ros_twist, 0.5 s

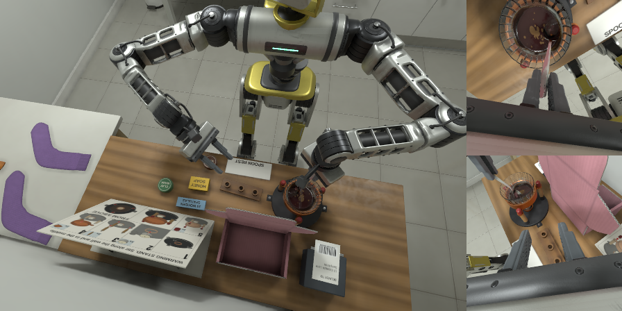R 438 -121 248, 29 73 -61, 93 -37 0, 42. L 407 147 204, -4 4 -100, -74 -67 0, 12. Base. Camera 675 0 889, -38 -14 -91, -21 98 -6

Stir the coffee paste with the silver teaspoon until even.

right_twist: {linear: {x: 0.000, y: 0.000, z: 0.000}, angular: {x: 0.00, y: 0.00, z: 0.00}}
right_gripper: {position: 0.042}
left_twist: {linear: {x: 0.030, y: 0.119, z: 0.000}, angular: {x: 0.00, y: 0.00, z: 0.00}}
left_gripper: {position: 0.000}
cmd_vel: {linear: {x: 0.000, y: 0.000}, angular: {z: 0.000}}
